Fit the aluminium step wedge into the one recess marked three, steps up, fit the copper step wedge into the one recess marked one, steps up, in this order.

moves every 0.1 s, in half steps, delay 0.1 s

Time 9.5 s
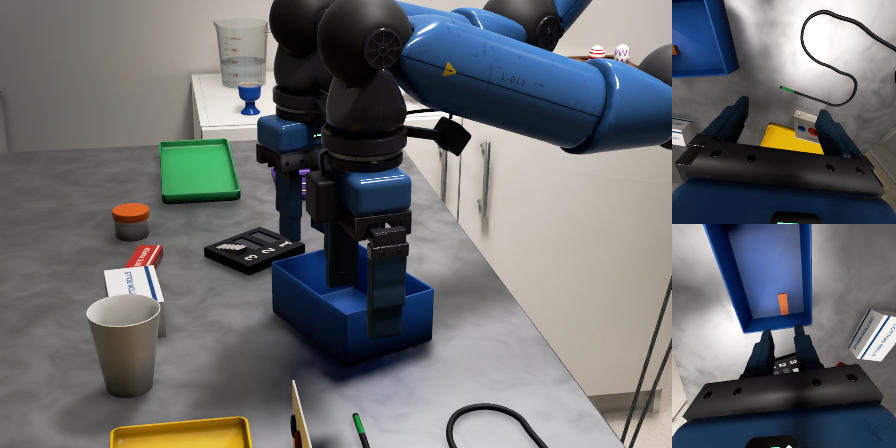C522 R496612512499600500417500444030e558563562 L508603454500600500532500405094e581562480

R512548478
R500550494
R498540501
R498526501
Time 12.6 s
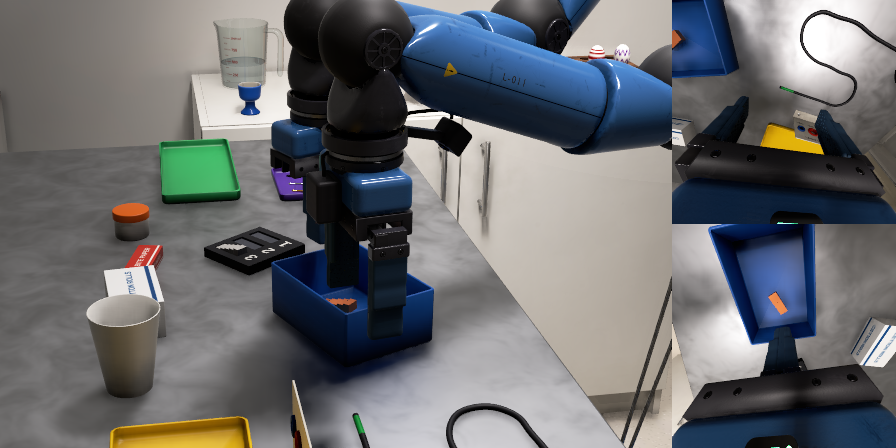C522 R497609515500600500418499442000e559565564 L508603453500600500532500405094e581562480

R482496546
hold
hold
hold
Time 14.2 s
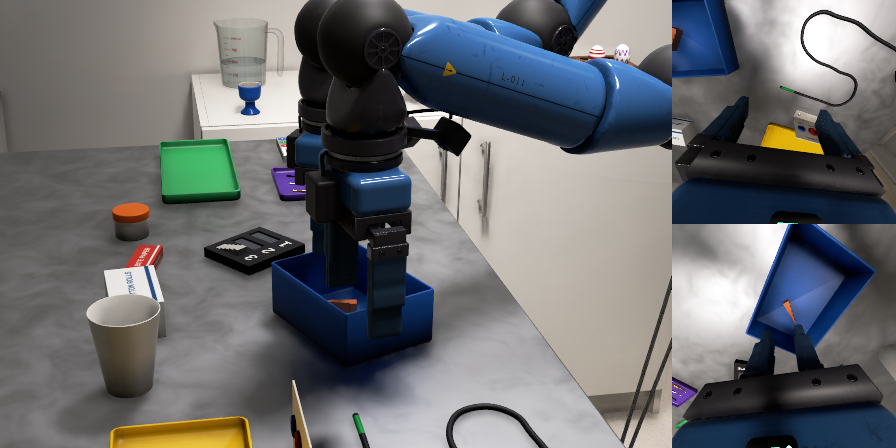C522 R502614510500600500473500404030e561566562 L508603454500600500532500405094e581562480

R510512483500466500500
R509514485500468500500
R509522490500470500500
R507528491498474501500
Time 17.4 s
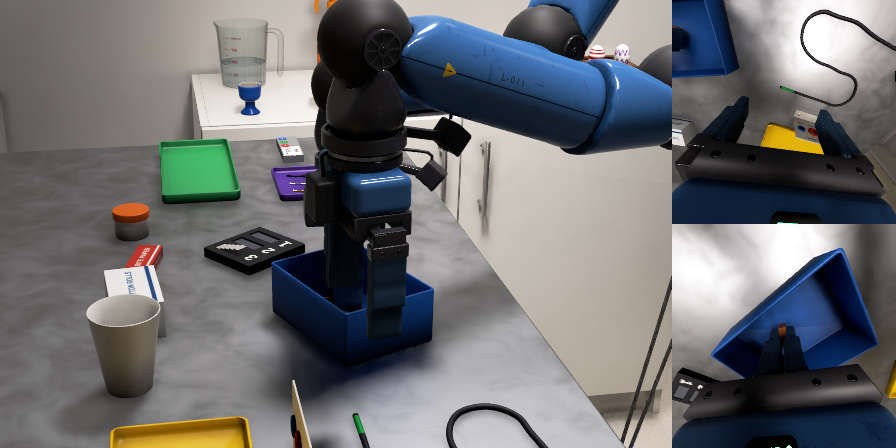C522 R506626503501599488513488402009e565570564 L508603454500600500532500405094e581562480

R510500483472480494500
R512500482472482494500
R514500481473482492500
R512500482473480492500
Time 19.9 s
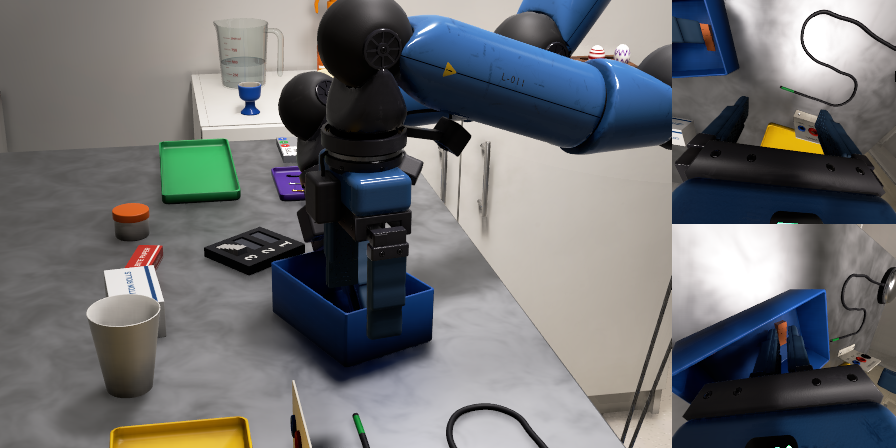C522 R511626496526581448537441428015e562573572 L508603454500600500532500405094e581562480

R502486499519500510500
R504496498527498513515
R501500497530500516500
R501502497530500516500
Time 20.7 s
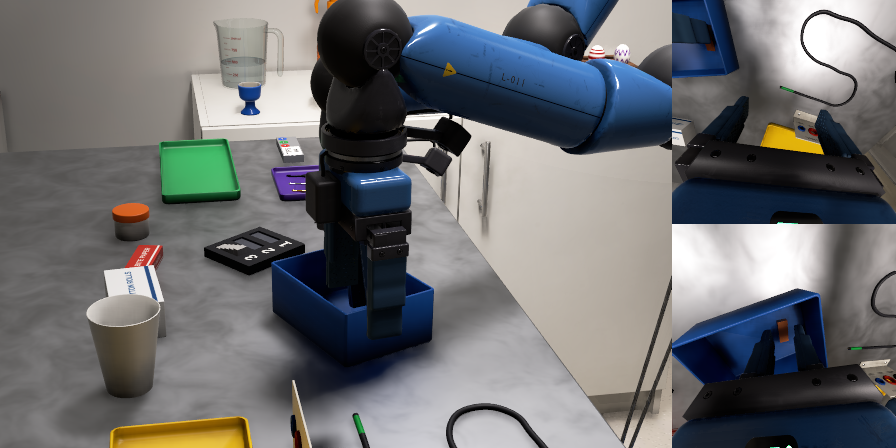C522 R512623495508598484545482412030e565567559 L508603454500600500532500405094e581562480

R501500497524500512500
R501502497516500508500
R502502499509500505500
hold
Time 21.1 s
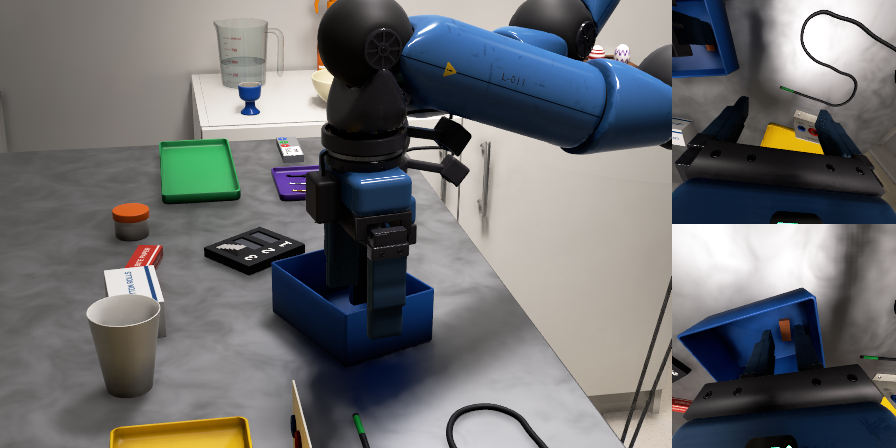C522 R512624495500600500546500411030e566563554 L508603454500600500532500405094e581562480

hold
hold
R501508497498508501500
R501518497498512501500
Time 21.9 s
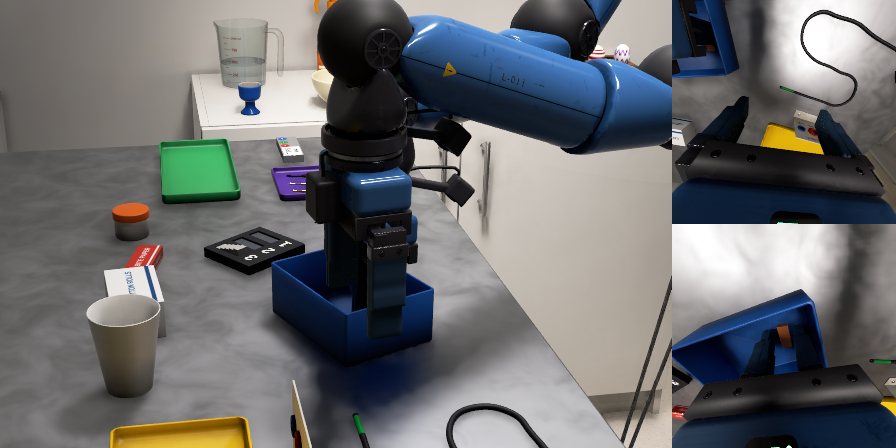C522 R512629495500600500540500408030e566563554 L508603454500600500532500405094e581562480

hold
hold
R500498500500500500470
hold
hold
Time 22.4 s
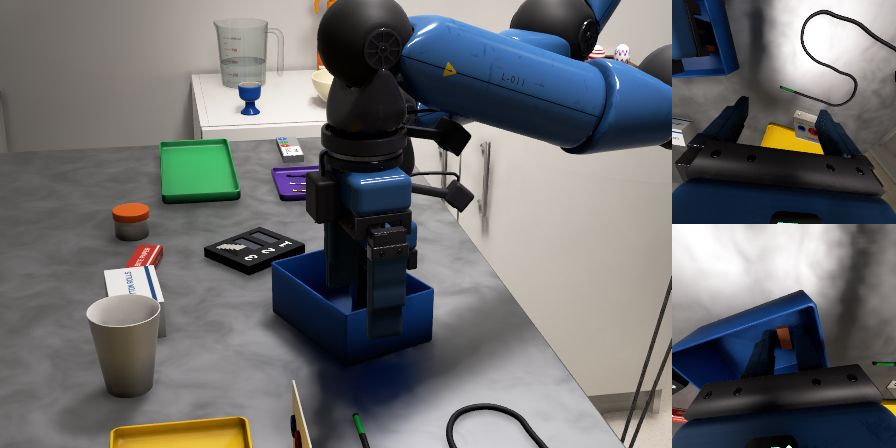C522 R512629495500600500540500408030e565563554 L508603454500600500532500405094e581562480

hold
hold
hold
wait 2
R502484499
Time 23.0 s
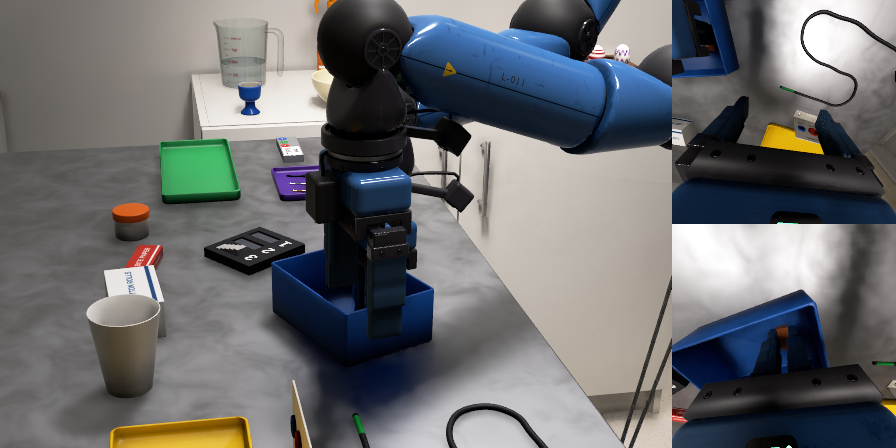C522 R512629495500600500540500408014e565563554 L508603454500600500532500405094e581562480

R500464500
R498448505500504500500
R493438516500508500500
R484446535500518500500
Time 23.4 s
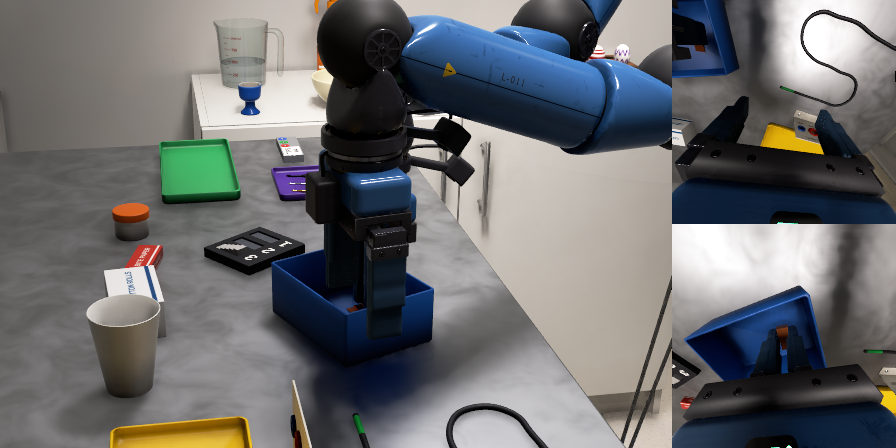C522 R511619496499600499537500407014e566564555 L508603454500600500532500405094e581562480

R474460552502528499500
R468476560501534497500
R467486563499536498500
R466492566500536500500
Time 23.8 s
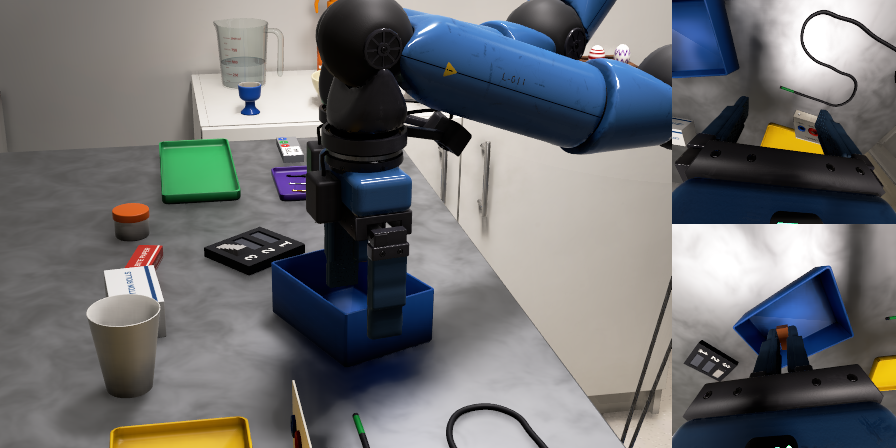C522 R505612509500600499513499401014e563568562 L508603454500600500532500405094e581562480

R466494566501534502500
R468496565502534499500
R465496564500536500500
R465496564500536500500
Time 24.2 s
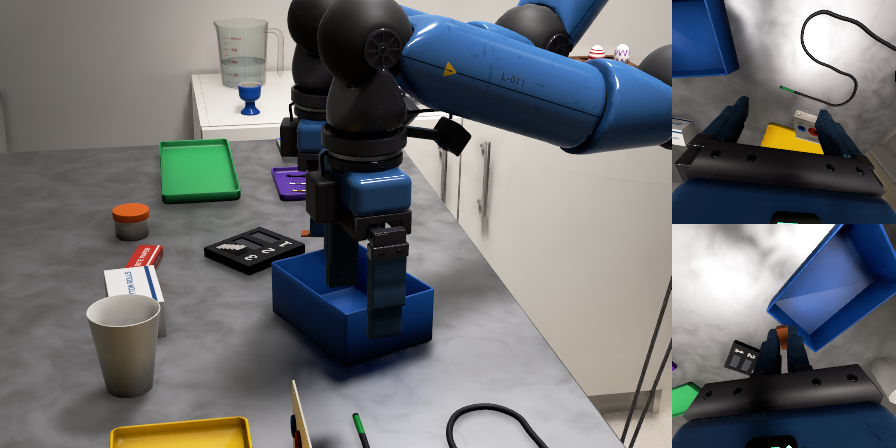C522 R497611523500600500486499401014e560570569 L508603454500600500532500405094e581562480

R468496565502534499500
R467496563500534500500
R465498564500536500500
R466504566500536500500
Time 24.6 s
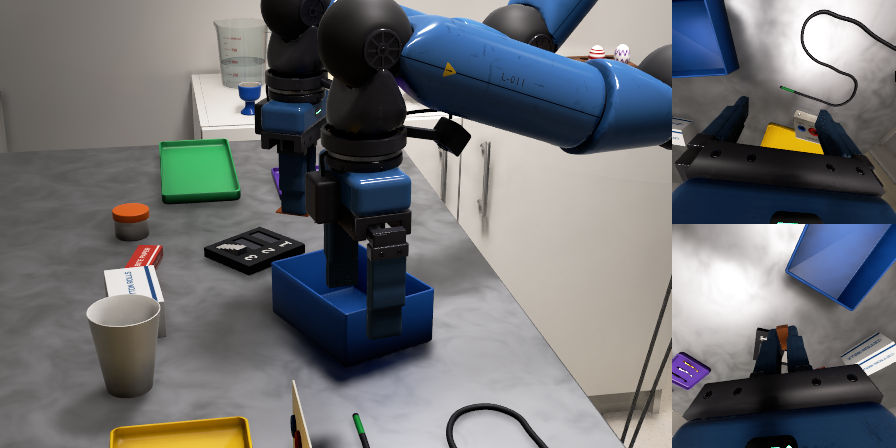C522 R490611536500600500463500407014e558571574 L508603454500600500532500405094e581562480

R467510563501536502500
R470522558503534501500
R474534552500532500500
R481542538500524500500
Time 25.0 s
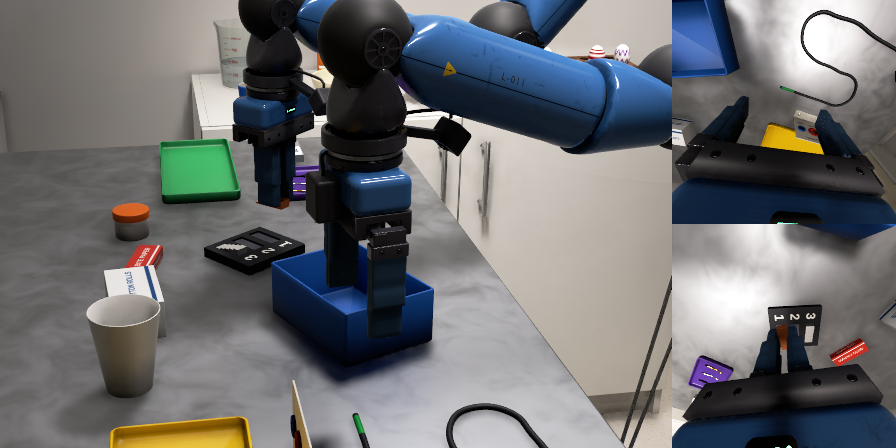C522 R483615549500600500439500421014e555571580 L508603454500600500532500405094e581562480

R489548522500516500500
R495540509
R501526502
R502512499
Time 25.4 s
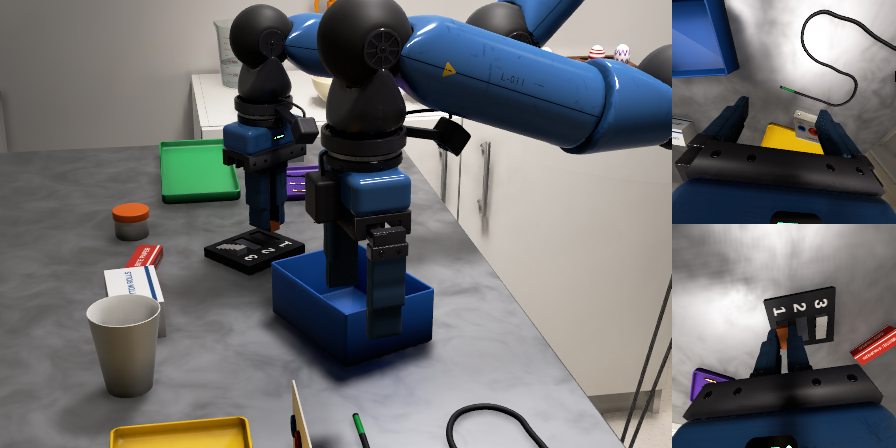C522 R481624554500600500431500427014e555572584 L508603454500600500532500405094e581562480

hold
hold
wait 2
R499502503
R499506503
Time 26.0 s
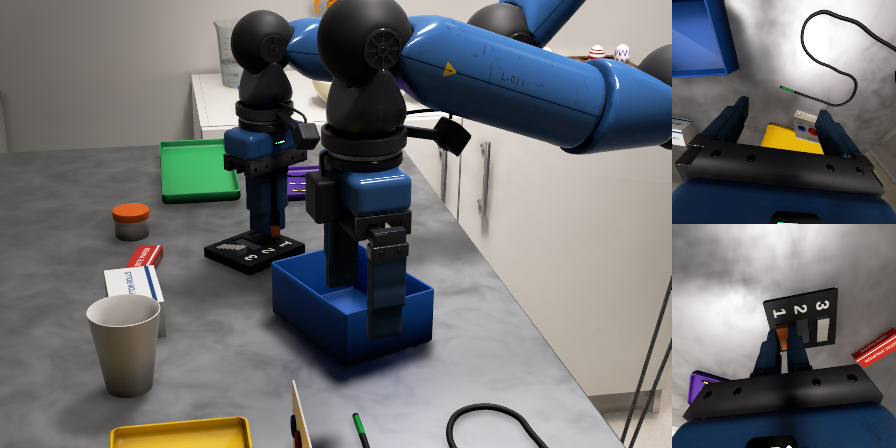C522 R481625554500600500431500427014e555572584 L508603454500600500532500405094e581562480

R501508502
R500508500
R500506500
R500504500
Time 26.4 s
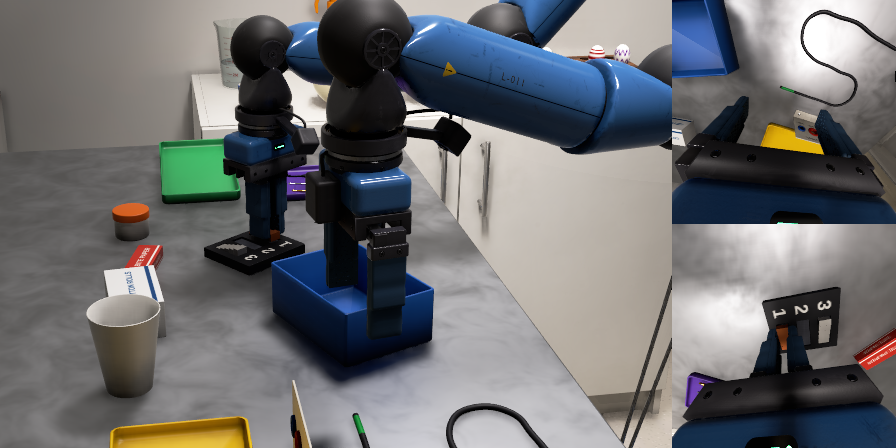C522 R481627554500600500431500427014e555572584 L508603454500600500532500405094e581562480

hold
hold
R500500500500500500516
hold
hold
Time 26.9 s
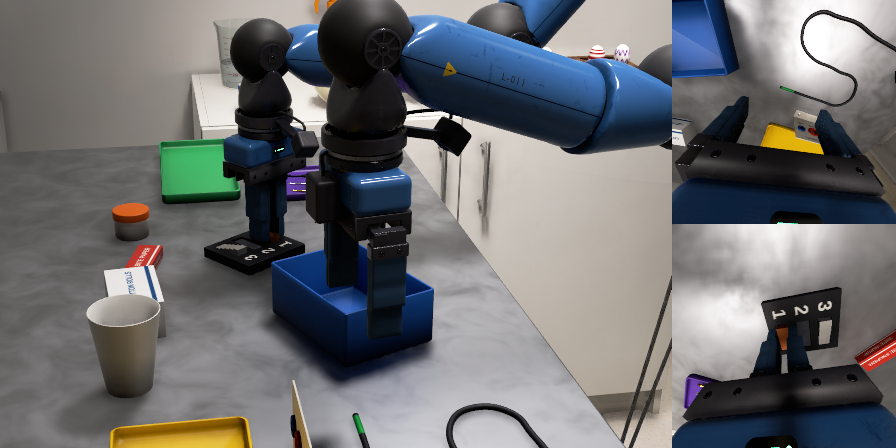C522 R481628554500600500431500427014e555572584 L508603454500600500532500405094e581562480

hold
hold
hold
R503496501
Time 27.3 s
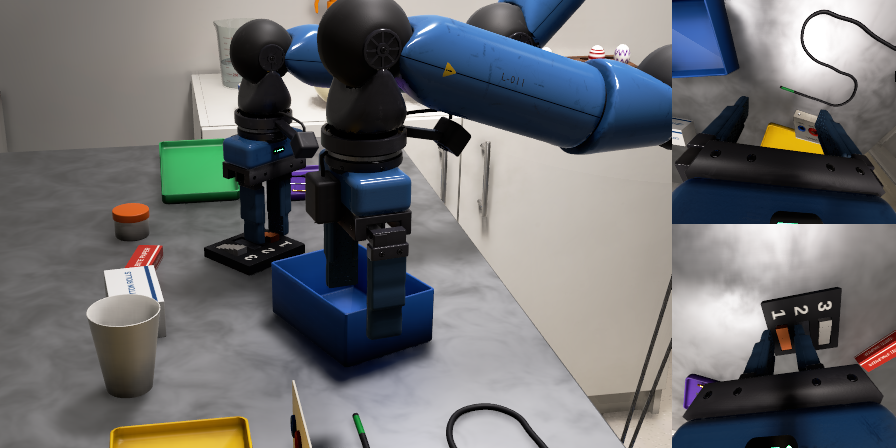C522 R481628554500600500431500427030e555572584 L508603454500600500532500405094e581562480

R503482501
R500464500499500503540
R497444499497500508540
R497430499495500513540
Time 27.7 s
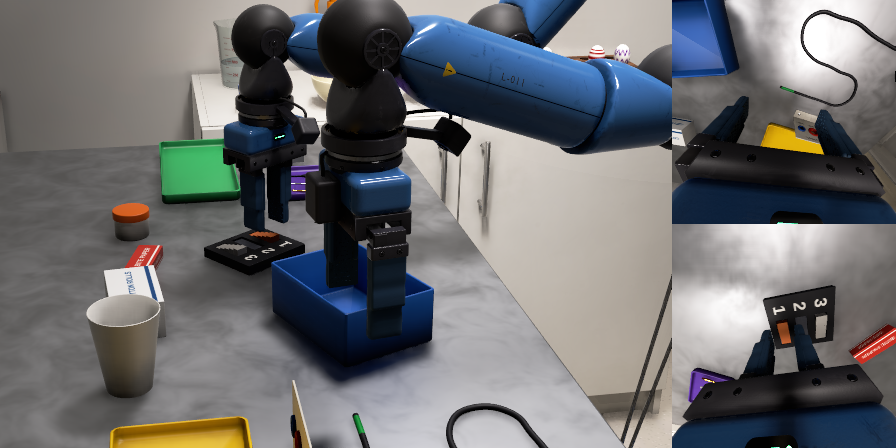C522 R480620554497600499431497427036e556573584 L508603454500600500532500405094e581562480

R497430499495500515540
R497440499495500513540
R500456500497500508529
R500472500500500504500
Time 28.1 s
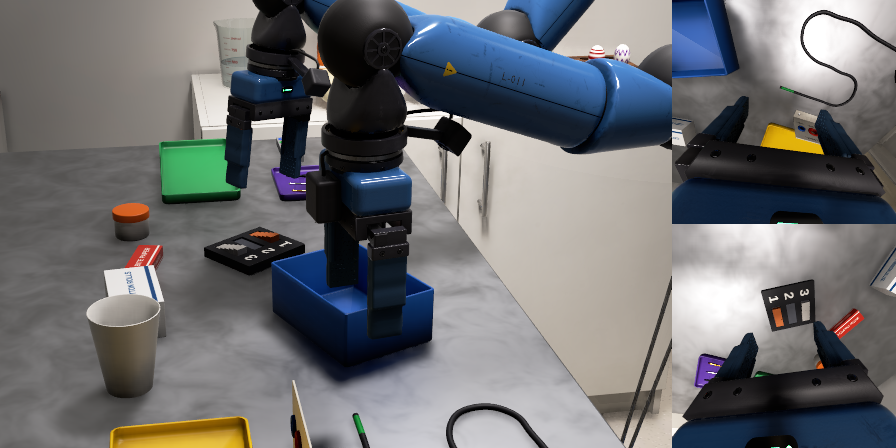C522 R480608554488599495432488427086e557575585 L508603454500600500532500405094e581562480

R499486498
hold
R500498500
hold
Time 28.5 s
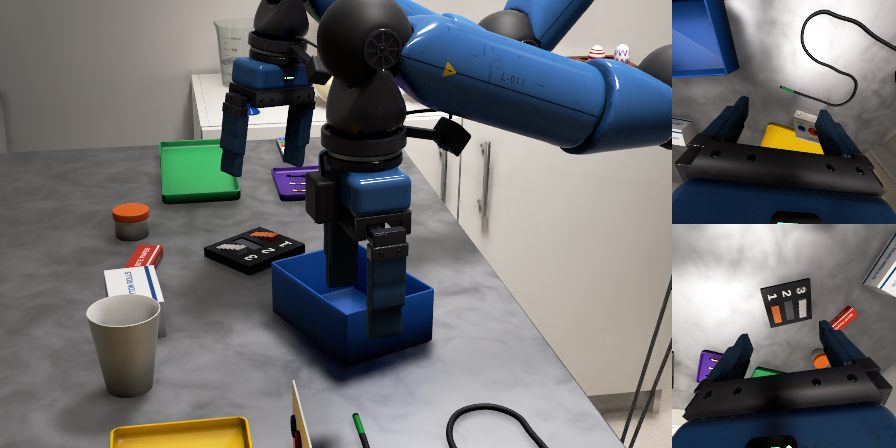C522 R480605553487599495432487427094e557575585 L508603454500600500532500405094e581562480

hold
hold
hold
hold
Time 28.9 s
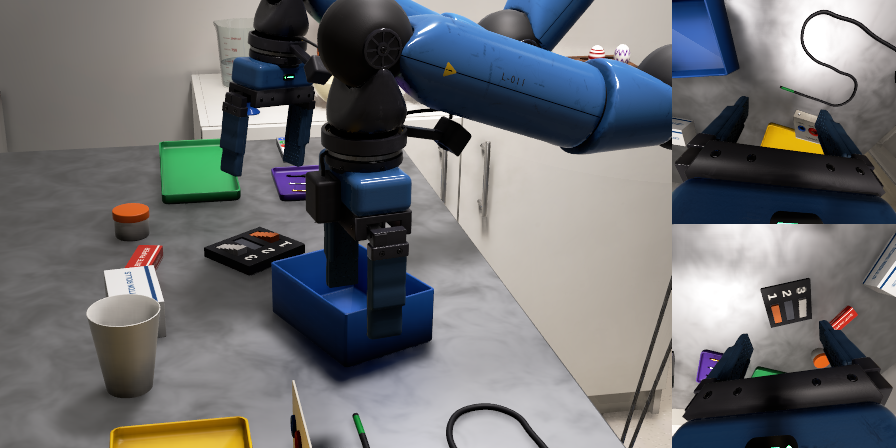C522 R480605554487599495432487427094e557575585 L508603454500600500532500405094e581562480

hold
hold
hold
hold
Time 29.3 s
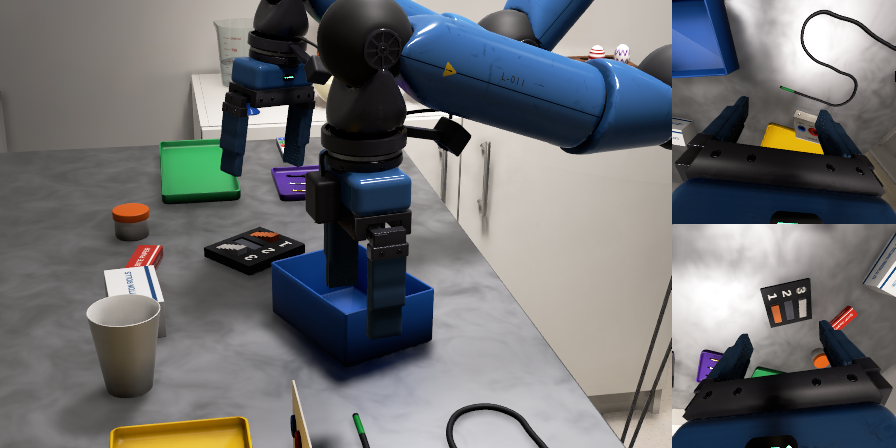C522 R480605554487599495432487427094e557575585 L508603454500600500532500405094e581562480

done
